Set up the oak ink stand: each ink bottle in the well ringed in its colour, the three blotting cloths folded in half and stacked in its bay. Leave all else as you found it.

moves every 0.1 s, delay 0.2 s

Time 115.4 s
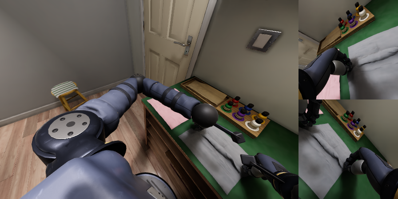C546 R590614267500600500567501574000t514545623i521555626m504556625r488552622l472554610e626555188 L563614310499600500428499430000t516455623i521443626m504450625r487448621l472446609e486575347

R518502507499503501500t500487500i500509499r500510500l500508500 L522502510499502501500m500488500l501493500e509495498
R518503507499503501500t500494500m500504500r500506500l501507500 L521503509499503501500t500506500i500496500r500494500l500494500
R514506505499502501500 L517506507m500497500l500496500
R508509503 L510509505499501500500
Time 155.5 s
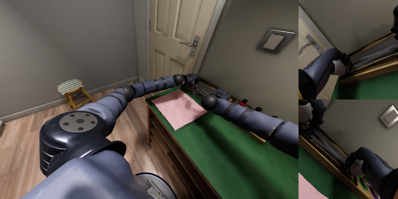C546 R604614358546585527562448559006t515538624i521559625m504558625r487558621l472559609e596561259 L582614396546585526435552445006t515461624i521440625m504440625r487440622l473438609e468590346

R483480490 L484480490t500501500
R488480493 L488480492
R492483495 L492482495
R496490498 L496489498
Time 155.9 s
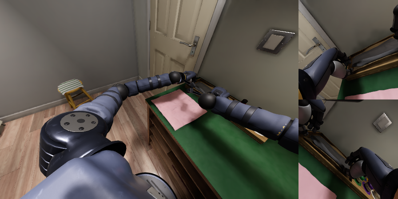C546 R597606354546585527562448559015t515532624i521561625m504562625r487562621l472564609e598556258 L575607392546585527435553445015t515468624i521439625m504439625r487438622l473437609e460588347

R499497499 L499496499
R500500500t500501500
hold
R499500499t500495500i500505500m500505500r500505500l500505500 L499500499t500504500i500496500m500496500r500496500l500495500
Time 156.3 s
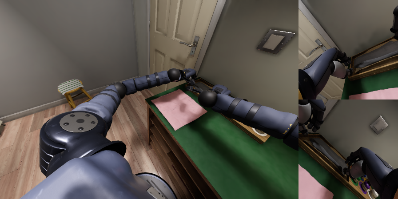C546 R595603353546585527562448559015t515532624i521561625m504562625r487562621l472564609e598553258 L574603391546585526435552445015t515468625i521438625m504439625r487438622l473437609e458586347

R493500496498500502500t500487500i500514500m500513500r501511500l500511500 L493501497499500503500t500512500i500488500m500487500r500487500l500490500
R486501492496500506500t500479500i500521500m500516500r501518500l499519500 L485502495497500506500t500520500i500480500m500484500r500480500l499483500
R478503487495500509500t500481500i500519500m500517500r501515501l500516500 L475502491495500509500t500520500i500481500m500481500l499480500
R472504482494500511500m500513500r500513500l501510500 L468504488493501511500r500488499l500486499
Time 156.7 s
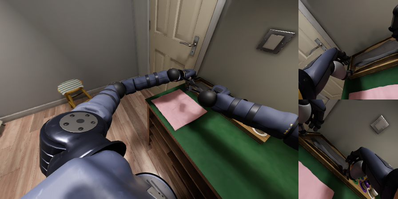C546 R593603352543587525563451560031t515524624i521570625m504570625r488570621l472572610e598553257 L572603390543586525434550444029t515475625i521431625m504431625r487430622l473429610e457586347

R467504480492500513500 L464504487492501513500l501493499e476481503
R466504480492501514500m500503500l501503500 L463504486492500514500e477481502
R466505479492501514500 L462505485492500514500
R466506479492500514500e500509501 L462505485492501514500
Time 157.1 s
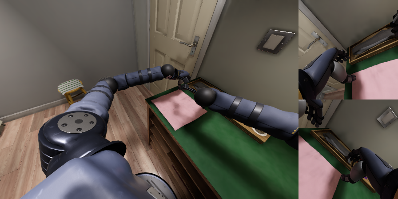C546 R580605343527595516570469564062t515509624i521585625m504585625r488585622l472586610e599552257 L557605385528595516426531440061t515492625i521415625m504415625r487415621l472412609e448580349

R468505481492500513500 L464505487492501514500
R471505483493500512500 L468504488493500512500
R478504487494500509500 L476503491494500509500
R486502491496500506500 L485502494496500507500
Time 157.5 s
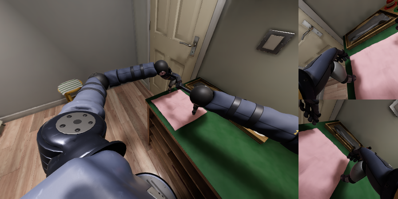C546 R564608334508600505575491566062t515508624i521585625m504585625r488586622l473588610e599556257 L540608379508600505422509438062t515492625i521415625m504415625r487414621l472412609e439574348

R493501495 L493501497
hold
R500500500
hold
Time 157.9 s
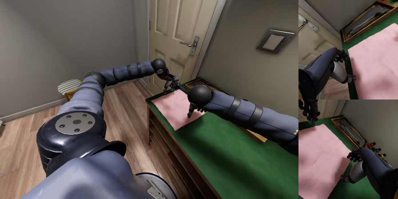C546 R559609331500600500575500566062t515508624i521585625m504585625r488586622l473588610e598557258 L533609376500600500422500438062t515492625i521415625m504415625r487414621l472412609e435572348

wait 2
R501509499 L500509500
R501518498 L500518499
R501521499 L500521499
R500520499 L500519500
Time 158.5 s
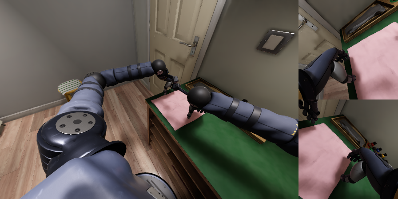C546 R559612331500600500575500566062t515508624i521585625m504585625r488586622l473588610e598558258 L533612376500600500422500438062t515492625i521415625m504415625r487414621l472412609e435572348

R500517499 L500516500
R500512500 L500511499
R500506500 L500506499
R500502500500499501500
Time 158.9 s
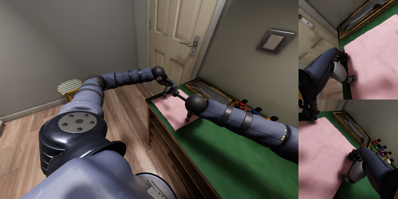C546 R559620330500600500575500566062t515508624i521585625m504585625r488586622l473588610e598562257 L533619376500600500421500438062t515492625i521415625m504415625r487414621l472412609e435575347

hold
hold
R498501499t500506500i500495500m500496500r500496500l500497500 L499501499t500495500i500505500m500504500r500505500l500505500
R497501498m500495500r500495500 L498500498499499500500m500505500
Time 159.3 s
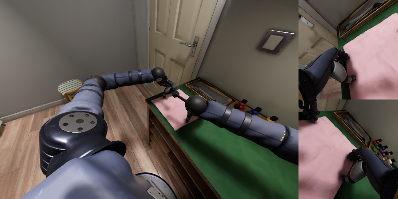C546 R559620331500600500575500567062t515508624i521585625m504585625r488586622l473588610e598563257 L533620376500600500422500438062t515492625i521415625m504415625r487414621l472412609e435576347

R497501497t500506500i500495500r500495500l500497500 L497500498t500495500i500505500r500505500l500505500
R497501497499499500500t500505500i500495500r500495500l500497500 L497501498t500496500i500505500m500505500r500505500l500505500
R497501497t500504500i500495500m500495500r500495500l500497500 L497501498500499500500t500496500i500505500m500505500r500505500l500505500
R497501497t500504500i500495500r500495500l500497499 L497501498t500496500i500505500r500505500l500505500
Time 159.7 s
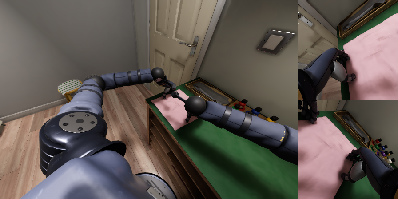C546 R558620330500600500575500567053t515514624i521580625m504584625r488581622l473584610e598563257 L533620375500600500422500437053t515487625i521420625m504418625r487419621l473418609e434575346

R497501497t499503500i500495500m500495500r500495500l500497499 L497501498t500496500i500505500m500505500r500505500l500505500
R497501497500499501500t499503500i500495500m500495500r500495500l500496500 L497501498t500496500i500505500m500505500r500505500l500505500
R497501497t499503500i500495500r500495500l500494500 L497501498500499501500t499496500i500505500m500505500r500505500l500505500
R497501497t500503500i500495500m500495500r500495500l500494500 L497501497t499495500i500505500m500505500r500505500l500505500
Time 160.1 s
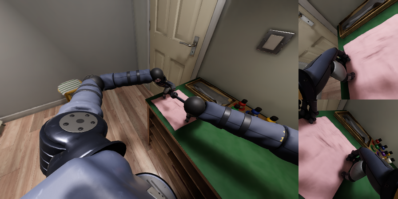C546 R557620329500600500574500567044t515519624i521574625m504581625r488574622l473579609e598563257 L532620374500600500423500437044t516482625i521426625m504421625r487426621l472424609e433575346

R496501497500499500500t500503500i500495500m500495500r500495500 L497501497t500495500i500505500m500506500r500504500l500505500
R496501497t500503500i500495500r500495500l500495500 L497501498t500495500i500505500r500504500l500505500
R497501497t500503500i500495500m501495500r500495500l500495500 L497501498500499500500t500495500i500505500m500506500r500504500l500505500
R497501497t500503500i500495500m501494500r500495500l500495500 L497501498t500495500i500506500m500506500r500504500l500505500
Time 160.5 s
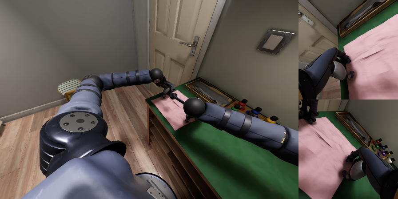C546 R556620328500600501573500568036t515522624i521567625m503579626r488568622l473573609e598563257 L530620373500600500423500436034t515477625i521431625m504425626r487432621l472431609e432575346

R497501497499499500500t500503500i500495500r500495500l500495500 L497501498t500495500i500506500m500506500r500505500l500505500
R496502497t500503500i500495500r500495500l500495500 L497501498t500495500i500506500m500506500r500504500l500505500
R496502497t500503500i500495500m500499499r500495500l500495500 L497501498499499500500t500495499i500507499m500507499r500505500l500505500
R496502497t500503500i500495500r500495500l500495500 L497501497t500494499i500508499m500507499r500505500l500505500
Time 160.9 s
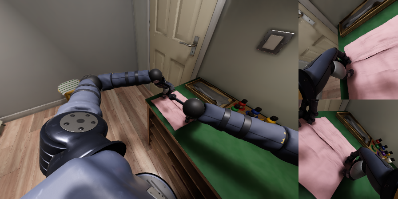C546 R555620327500600500572500569028t515526624i521561625m504577626r488562622l473567609e598563257 L529620373500600501424500435023t515471625i521436626m504430626r487437621l472437609e431575345

R496501497499499501500t500503501i500495500r500495500l500496500 L497501497t500495500i500504499m500506499r500505500l500505500
R497501496t500503500i500493499r500495500l500495500 L497501498m500505500r500505500l500505500
R497502497t500504500i500498499m500501500r500495500l500495500 L498501499500499501500t500496500m500505500r500505500l501505500
Rt499505500i500499499r500495500l500495500 Lt500495500m500505500r500505500l501505500
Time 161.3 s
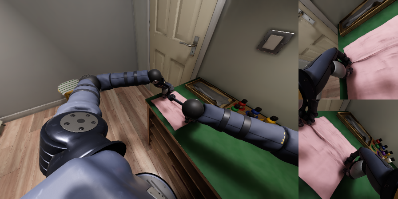C546 R554620326500600500572500569023t515530625i521559626m504576625r488556622l472561609e598562257 L528620372500600500424500435012t515466624i521440626m504438625r487443621l472443609e429574345

R498502499500499500500r500495500l500495500 L499501500t500494500m500506500r500505500l500505500
R499501499t500505500r500495500l500495500 L499501500500499500500t500494500m501506500r500505500l500504500
Rt500506500l500495500 Lt499493499m501507499r500505500
Rt500506500l500495500 Lt499491499m500507499
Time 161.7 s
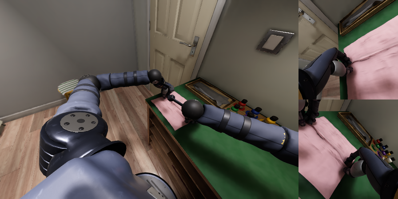C546 R553620326500600500571500570019t515534625i521558626m504577625r488550622l472554609e598563257 L528620371500600500425500434006t516463625i521440626m503442626r487449622l472449609e429574345

R501502500500499500500t500507500 Lt499497499m500507499
Rt500508499 Lt500496499m500503499r500498500l500499500
R502502501i500499500r499507500l500504500 Lt500489496i500505498m501505497l500498500
Rt501511496i500496499m500498500r500514500l501514500 Lt501482494i499508498m501506497
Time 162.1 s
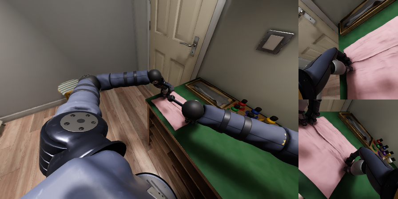C546 R553620326499600500571500571015t515537626i521557625m504577625r488547622l472549609e599563257 L528620371500600500425500433004t515462626i521440626m504446627r487453622l472451609e429574345

Rt502516494i500492498m500496500 Lt501479492i499510497m501507496
Rt502518493i499491497
Rm500497500l500503500
Rm500498499
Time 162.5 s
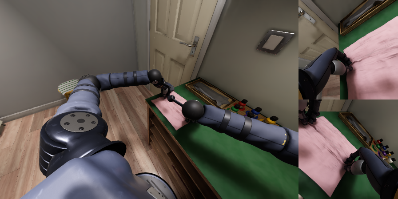C546 R553620326500600500571500571009t515542624i521556626m504575625r488560622l473561609e598563257 L528620371500600500425500433001t515459625i521442625m504445627r487451622l472449609e429574345

Rr500499500
hold
Rm500499500
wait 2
R502500500 L500501500
Ri500490497
R502499500t502516494 L500500500
R501496500l500499500e501501499 L500497500
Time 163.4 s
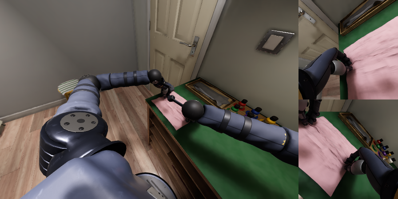C546 R553620326500600500571500571007t515543624i521556626m504572624r488560622l473563609e599563257 L528620371500600500425500433001t515459625i521442625m505445627r487451622l472449609e429574345

R501492500t502516494 L501493501
R501487500 L501487501
R501484500 L501484501
R501484500m500499500 L501484501
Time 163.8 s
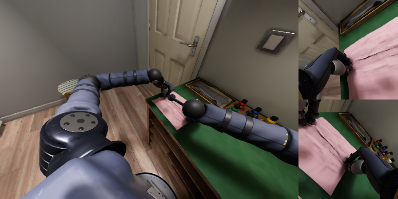C546 R553618326500600500571500571005t514545624i522557627m504572624r488560622l473562609e599562257 L528618371499600500425499433000t515459625i521442625m505445627r487451622l472449609e429574345

R501486500 L502486500
R501491500 L501491500
hold
hold
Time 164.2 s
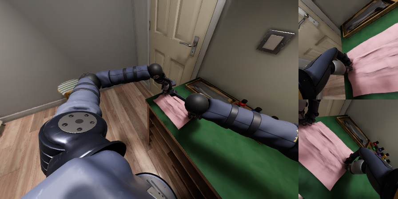C546 R554612326500600500571500571005t514545624i522558627m504571624r488560622l473562609e599559257 L528612372500600500425500433000t515459625i521442625m505445627r487451622l472449609e430572346

hold
R501490501r500499500 L502490501
R503478502 L504478502
R507465503 L507465503e509490506
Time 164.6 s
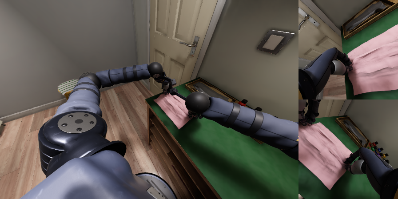C546 R554611326500600500571500571005t514545624i522558627m504571624r488560622l473562609e599558256 L528611372499600500425499433000t515459625i521442625m505445627r487451622l472449609e430572346

R511457505 L510457505e515488508
R515454508 L515454509e524487510
R520457511500500499500 L520457511500500499500
R530466515502500497500 L529466515502500496500
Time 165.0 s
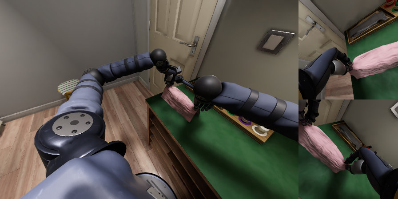C546 R558594328500600500571500571005t514545624i522558627m504571624r488559622l473562609e600550256 L532594374500600500425500433000t515459625i521442625m505445627r487451622l472449609e435568348

R538477519504500494500 L537477520504500494500
R543488521505501491500 L542487522506501492500
R545494522506501490500e505500495 L544494522506501490500
R544498522507501490500 L544498523507501489500
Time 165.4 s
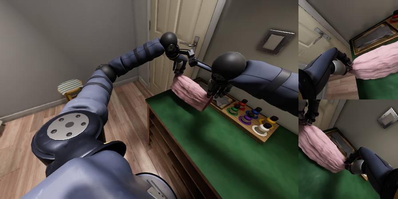C546 R572581335506600504571493570005t514545624i522558627m504571624r488559622l473562609e602542253 L546581381506600503425507434000t515459625i521442625m505445627r487451622l472449609e449565352

R544501521507501490500 L544500523507501489500
R545501521507501489500 L543502522507500489500
R545501522507501489500 L543502522507500489500
R545502522507501489500 L544502523508501489500e531504496
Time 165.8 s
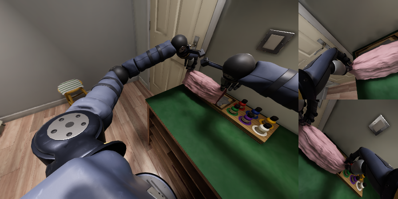C546 R592580345521597513569476568004t514545624i522558627m504571624r488559622l473562609e604542251 L566580391522597512427524437000t515459625i521442625m505445627r487451622l472449609e463567353

R545502522507501489500 L544501523508501489500
R545502522507501489500 L544501523507501489500
R544503521507501489500 L543502523507501489500
R542506521507501490500 L541505522507500489500
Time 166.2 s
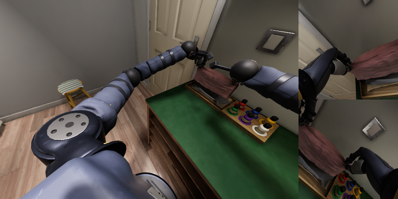C546 R613580355537590521565459564004t514545624i522558627m504571624r488559622l473562609e604544251 L587580401537591521431542441000t515459625i521442625m505445627r487451622l472449609e477569351

R538510519507501491500 L537509520507500490500
R525517512505501494500e493511508 L524517514505500493500
R511525506502500497500e495511505 L511524507
R500526501e498510502 L500527502
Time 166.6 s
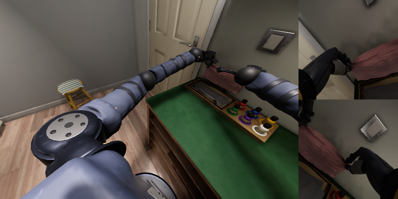C546 R631582364549582528559445558004t514545624i522558627m504571624r488559622l473562609e601549255 L604582410549582528437556446000t515458625i521442625m505445627r487451622l472449609e495569345

R493527496500500500500e501512501 L493526498
R486524492500500501500e504511498 L487525494500500501500
R482523489499500502500e506507495 L483522491499500502500
R480522488499500502500 L480520489499500502500
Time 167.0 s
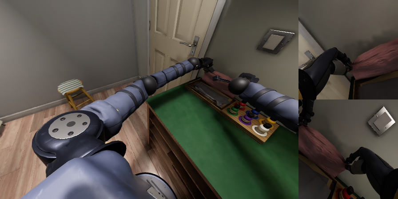C546 R630594364550582529559443558004t514545624i522558627m504571624r488559622l473562609e600553256 L604594410550581529438557446000t515458625i521442625m505445627r487451622l472449609e497574343

R480521487499500502500 L480521489499500502500
R480521488498500502500 L480522489499500502500
R480522488 L480522489499500502500
R480520488499500502500 L481520490499500502500
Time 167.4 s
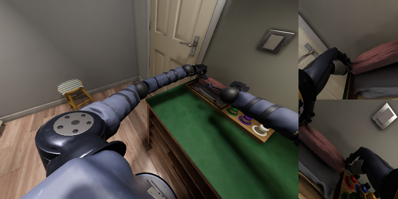C546 R622603359548583528560446559004t514545624i522558627m504571624r488559622l473562609e602557254 L596603405548583528436555446000t515458625i521442625m505445627r487451622l472449609e487583344

R482517489 L482517490e479510501
R485513491 L484513491499500501500
R487509492 L487509493
R489507493 L489507494
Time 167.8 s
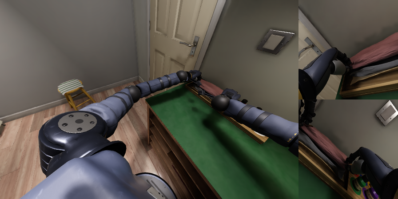C546 R613612354546585527561448559004t514545624i522558627m504571624r488559622l473562609e603560253 L588612401546584527435553445000t515458625i521442625m505445627r487451622l472449609e477590344

R491506494 L490506494
R495504496 L494503496
hold
hold
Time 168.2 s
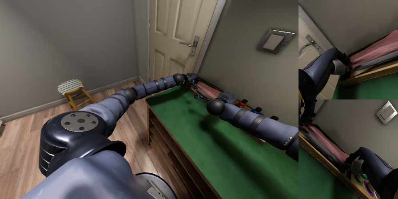C546 R608615351546585527561448559004t514545624i522558627m504571624r488559622l473562609e603561253 L583615398546585527435552445000t515458625i521442625m505444627r487451622l472449609e471592344

hold
R500499500t502512495i499489496m500499500 Lt501484494i500507497m500507496r500499500l500499500
R499497500t502502498i499495497m500496500r500501500l500501500 L499498500t500494497i500503499m500502498r500494500l499494500
R497495498t501491500i499501498m500492501r500503500l500502500 L497496499t500505499i500499499m499496498r500489500l499490500
R495494496t501487501i499503499m500492501 L494493497t500509500i500497500m500495499r501489500l500491500
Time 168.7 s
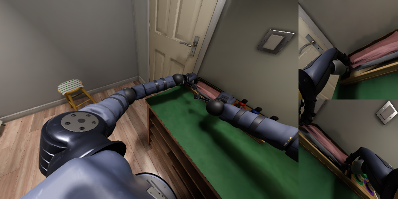C546 R608615351546585527561448559004t514545624i522558627m504570624r488559622l473562609e603562253 L583615398546585526435552445000t515458625i521442625m504444627r487450622l472448609e470593344

R490491493t501487502i499504500 L489491494t499510500m500495499l500493500
R484487491t500493501 L485488490t499507500m500497500r500497500l501496500
R482483490t500498500i500501500 L483484489t500502500
R482481491 L483480490
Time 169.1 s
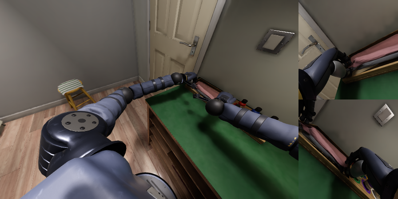C546 R605612349546585527561448559014t515533625i521561625m504562625r488562622l472563609e603560252 L579612396546585527435552445013t515467624i521439625m504439625r488439622l472438609e466592344

R487480493 L488480492
R492482495 L493482495
R496490497 L497489498
R499497499
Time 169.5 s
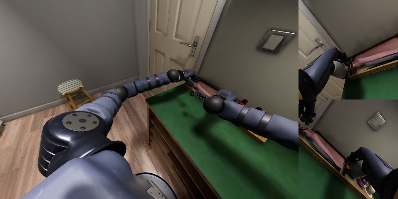C546 R598603346546585527561448559015t515532624i521561625m504562625r488562622l472563609e604555252 L573603393546585527435552445014t515468624i521439625m504439625r487438622l473437609e459591346

hold
L500500500
R500499500499500501500t500496500i500504500m500504500r500504500l500505500 L499499499t500505500i500495500m500496500r500495500l500495500
R498498498498500503500t500487500i500513500m500512500r500513500l500513500 L497498498498500502500t500513500i500487500m500487500r500489500l500487500
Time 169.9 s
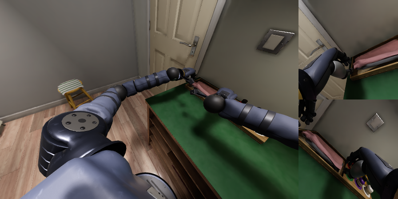C546 R598602345546585527561448559015t515532624i521561625m504562625r488562622l472563609e604553252 L572602392546585527435552445014t515468624i521439625m504438625r487438622l473436609e458589346

R496495495497500505500t500480500i500521500m500519500r500520500l499518501 L494496498497500505500t500521500i500480500m500480500r500483500l500480500
R493489492495500508500t500481500i500518500m500517500r500517500l500518500 L489489497496501509500t500518500i500482500m500482500r501486500l500482500
R491483489493499511500i500511500m500511500r500511499 L486482495494502512500r500487500
R488479488492499513500m500505500 L484478494492502513500r500493500
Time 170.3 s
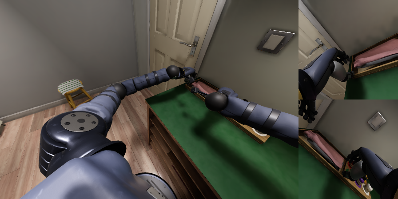C546 R596600343541588524564454561045t515517625i521577626m504576625r488577622l472579610e605552251 L570600392541588524432547443045t515483625i521423625m504423625r487425622l472420610e457588347

R488478487492499514500r500502500 L483477494492501514500
R488478488492499514500 L483478494492502514500e504475507
R489479488492499513500 L483479494492502514500e506476506
R490479488492499513500 L484480495493501514500e508476505
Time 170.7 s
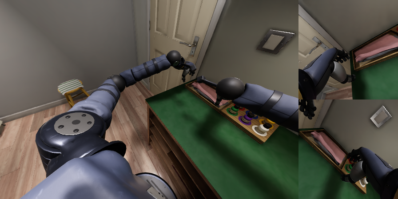C546 R591592338522597513570475566060t515509624i521584625m504584625r488585622l472587609e607547248 L562592389523597513424526441060t515490624i521416625m504416625r487416622l472413610e458578350

R491481489493499512500 L486481495494501512500e510480504
R493486492495499509500 L489485496495501509500
R496491495496499506500 L493490497496501506500
R498496498 L497495499
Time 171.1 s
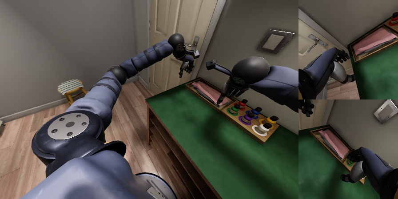C546 R585583333504600503572495569061t515509624i521584625m504584625r488585622l472587609e609542245 L555583386504600503419505441060t515491624i521416625m504416625r487416622l472413610e461568353

R499499499 L499499500
hold
hold
hold
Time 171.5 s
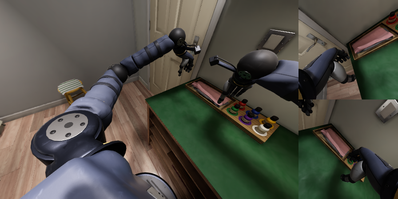C546 R584581332500600500572500570061t515509624i521584625m504584625r488585622l472587609e609542245 L553581386500600500419500442060t515491624i521416625m504416625r487416622l472413610e462565353

hold
hold
hold
hold
